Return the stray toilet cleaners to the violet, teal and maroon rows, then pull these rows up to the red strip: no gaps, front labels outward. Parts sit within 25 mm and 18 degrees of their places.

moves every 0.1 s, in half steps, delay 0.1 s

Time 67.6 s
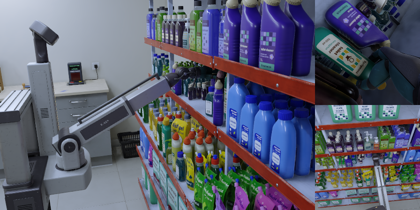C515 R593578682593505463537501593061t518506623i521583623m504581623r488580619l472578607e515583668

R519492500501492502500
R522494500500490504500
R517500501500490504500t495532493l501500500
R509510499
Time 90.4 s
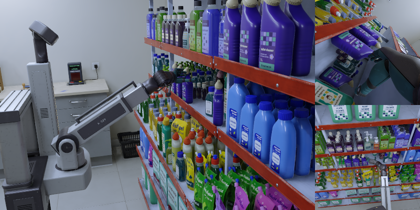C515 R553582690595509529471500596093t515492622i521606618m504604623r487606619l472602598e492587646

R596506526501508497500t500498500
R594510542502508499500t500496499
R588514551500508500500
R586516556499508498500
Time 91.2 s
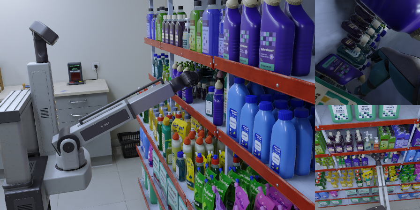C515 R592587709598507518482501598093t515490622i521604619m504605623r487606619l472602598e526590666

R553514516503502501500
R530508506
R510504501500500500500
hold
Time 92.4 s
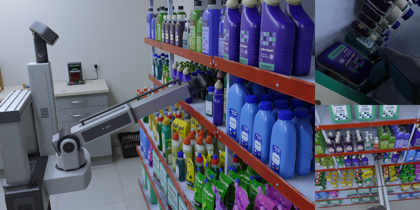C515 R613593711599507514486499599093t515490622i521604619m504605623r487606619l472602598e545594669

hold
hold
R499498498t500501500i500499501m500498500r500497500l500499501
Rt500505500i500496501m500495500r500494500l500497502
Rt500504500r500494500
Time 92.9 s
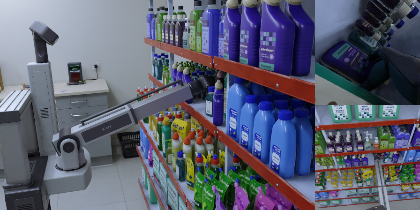C515 R613593711599507514486500599093t515492622i521602619m504603623r488603619l472601599e545594670

Rt500505500m500495500r500495500l500497502
Rt500505500i500501500m500495500r500494500l500496502
Rt500505500i500501500m500495500r500494500
Rt500499500m500495500r500499500l500497502
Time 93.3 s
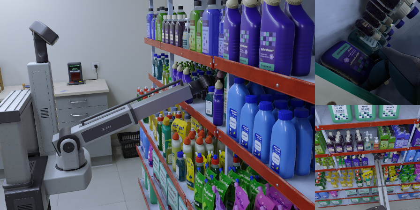C515 R613593711599507514486500599088t515497622i521601620m504598623r488598619l472596601e545594670

Rt500499500i500499500m501500500
Ri500496501m500501500l500498501
Ri500497501l500497501
Ri500501500l500496502
Rt500512501i500500499m500496500r500497501l500502499
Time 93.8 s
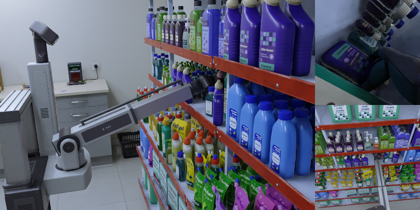C515 R613593711599507514486500599088t515495622i521599620m504598623r488598619l472593603e545594670

Rt501526500i500493501m500492500r500495501l500502499
Rt502536498i500486503m500489501r500494501
Ri500486503m500488501r500493501l500499500
R501494497500500500500i500485503m501486500l500501499
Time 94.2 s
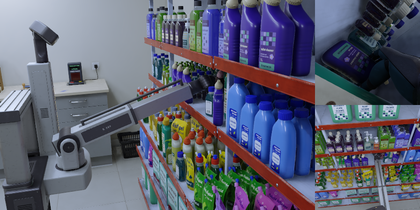C515 R613593711599507514486500599083t515500622i521599620m503598623r487599619l472595602e545594670

R502488496r501492501l500507497
R502490499t500533497l500508496
R500492500t497534497
R499494498t495534497m500488500l500501500
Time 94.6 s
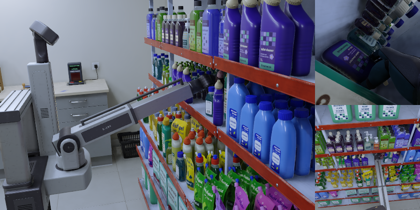C515 R613592711599508514486500599083t519499623i522598621m504597623r488596619l472602598e545593670

hold
R498496497t494534496l500498501
R491494497
R481492496
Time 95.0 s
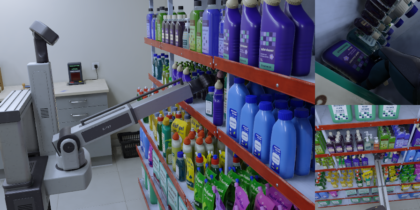C515 R612592711599507514486500599083t518499623i522598621m504597623r488597619l472600599e545593669

R466494496500496500500t494534496l500502499
R457494497500492500500
R462494496498490501500
R473498496498488501500t494534496l500499500
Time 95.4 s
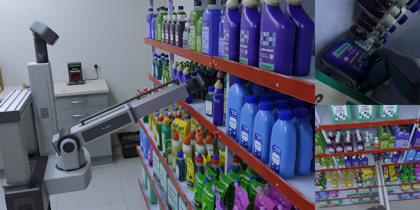C515 R604591711598508520479501598083t517500623i522598621m504597623r488597619l472602598e539592667

R489506498
R499512498
R499508498l500502499
R499504498t496526498i499489502m501491500r501495501l500502499
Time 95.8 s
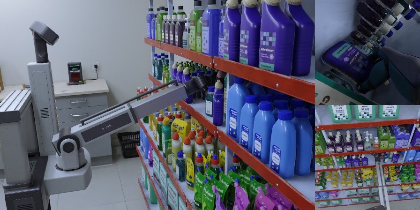C515 R603593711597508522477501597083t515500623i522598621m504597623r488598619l472601598e538594666

R501502497t499509500i500496501m500497500r500498500l500501500
Rt502500500i501500500m501500500r500499500l500499501
Rt502499500i500501500m500501500r500500501l500499500
Rt501499500i500501499r500501500l500500499
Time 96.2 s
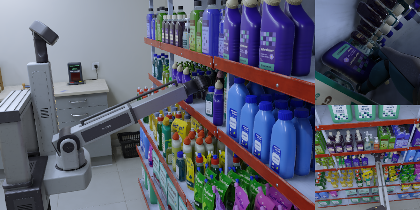C515 R603593711597508522477501597087t515497622i522600620m504599623r488599619l472602598e538594666

Ri500501499m500501500l500501499
Rt501498500i500504497m500503500r500503500l500504498
Rt501492500i500508496m500507500r500505501l500507496
Rt500492499i500508495l500507495
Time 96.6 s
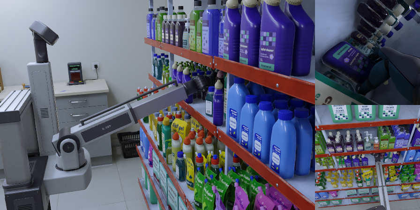C515 R603594711597508522478501597093t516494622i522604618m504602623r488602619l472606596e538594666

Rr500503500l500504497
Ri499502499r500502499
Rr500502499l500499501
Ri500499501
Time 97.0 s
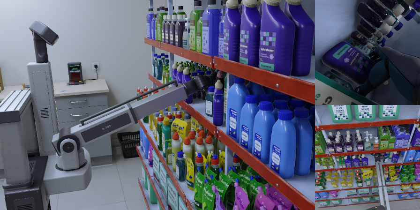C515 R603594711597508522478501597093t516488621i521609615m504606623r488606619l472609593e538594666

Ri500498502l500498502
Ri500498502l500498502
R497496499i500497502l500497502
R475486502499500503500
R450474499t500501500i500497501l500496503
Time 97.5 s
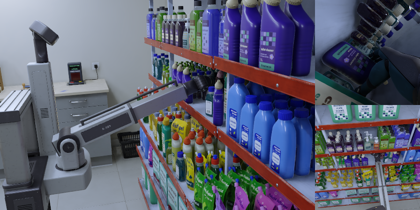C515 R602593711597509522478501597093t516488621i521606618m504606623r488606619l472606595e536593666

R430468488499496506500t500504501m500498500
R419470474498492508500t499500500m500499500r500499500l499499501
R417472456498488511500t499502500m500498500l499498501
R418478443498484511500t500507501i500497501m500498500
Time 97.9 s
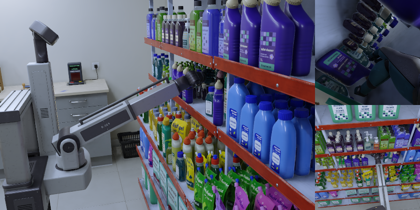C515 R583586706595515527472501596093t515490622i521604618m504605623r488606619l472603597e522585660

R419482438499484510500t500499500i500500501m500501500l500499501
R419484438498482508500t500498500m500501500
R419486448497480507500
R415488457500482504500
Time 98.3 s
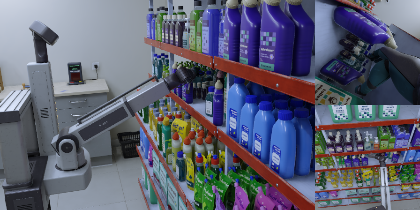C515 R564583694589521540459500591093t515491622i521604619m504605623r488605619l471602598e510581645

R421496477501484502500t500499500
R428502499500486500500
R436512522
R444522539
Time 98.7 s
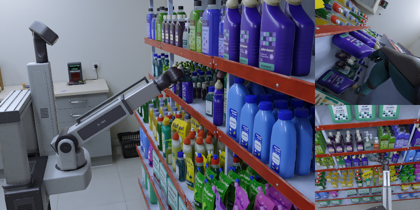C515 R549583692586521547452500588093t515490622i521604619m504605623r488605619l472602598e497582642

R460524545498500501500
R475522542498502501500
R489514526500502500500
hold
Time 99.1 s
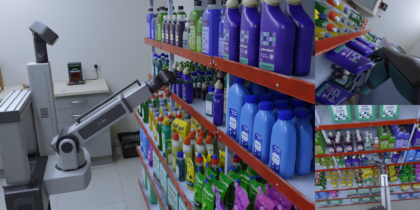C515 R540588702586521546453501588093t515490622i521604619m504605623r488605619l472602598e490586650

hold
hold
hold
hold
hold
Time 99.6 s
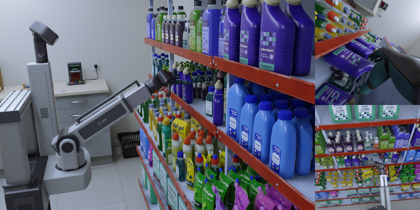C515 R540588702586521546453500588093t515490622i521604619m504605623r488605619l472602598e490586650

R504502500
hold
hold
hold
R501508513500502500500
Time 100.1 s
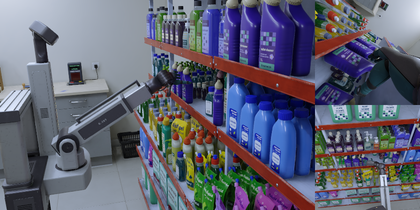C515 R540588702586521546453500588093t515490622i521604619m504605623r488605619l472602598e490587650

R504516528500506500500
R512518533500508500500
R518518529500508500500
R523514521500508500500
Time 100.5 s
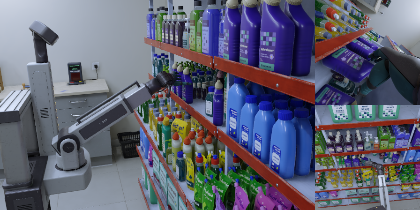C515 R543592709588521542457500590093t515490622i521604619m504605623r488605619l472602598e490590657

R522512512501508502500
R515508505
hold
hold
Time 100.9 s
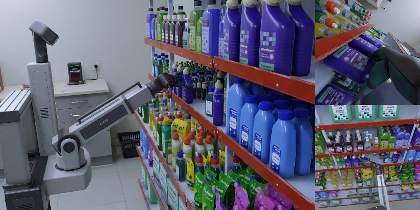C515 R546594710590521539460500592093t515490622i521604619m504605623r488605619l472602598e492591659

Rt500502500i500498501m500498500r500497501l500499501
Rt500505500i500495501m500494500r500494501l500496502
Rr500494500
Rt500505500i500498501m500494500r500496500l500498501
Rt500505500i500505498m500494500r500502500l500501500
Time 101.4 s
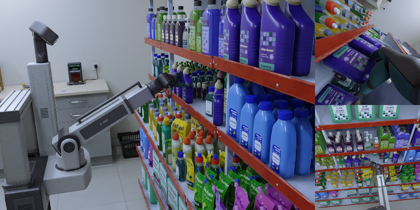C515 R546593710590521539460500592089t515496622i521600620m504599623r488600619l472598600e492591659

Rt500505500i500506498m500499500
Rt500505500r500502500
Rt500506501i500497501m500496501l500498501
Rt501518501i500489503m500490501r500498501l500495502
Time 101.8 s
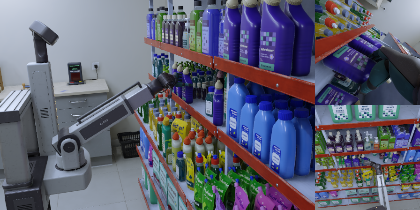C515 R546593710590521539460500592088t515499622i521605619m504601622r488603619l472599600e492591659

Rt501530499i500483505m500486501r500496501
R502498499t502533497i500484503m500484500r500494502
R502494499m500484500r500495501l500507496
R503488498t501534496m500483500
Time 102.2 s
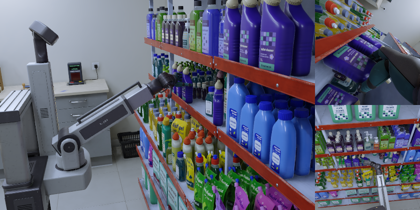C515 R546593710590522539460500592083t518501623i522599620m504599623r488600620l472599599e491590659

Ri499486503r500497501
Rt496533496i499485503
hold
Rt494533496
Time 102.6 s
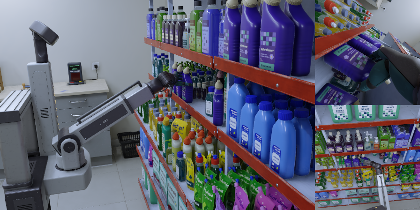C515 R546592710590522539460500592083t519502623i521600620m504599623r488600621l472603597e492590659

R501494497
R501478497
R501462497t495534495m501484500r501498500
R505460492
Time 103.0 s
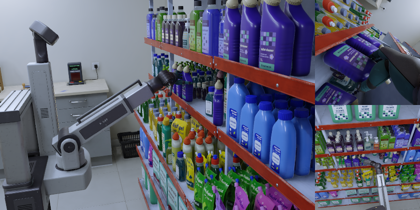C515 R546588710590522539460500592083t517501623i521599620m504599623r488601620l472603597e492586659

R515472486501500497500
R531500478
R544524472
R546528472t495534496i499486503r500496501
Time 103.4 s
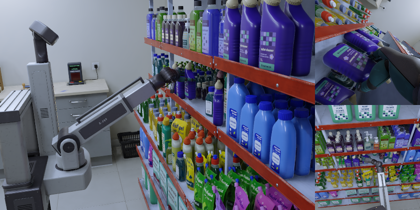C515 R553588706590521539460500592083t516501623i522599620m505599623r488601620l472603597e498586656

R548522478
R562512481499500498500
R576502484499502498500
R588498493500504500500
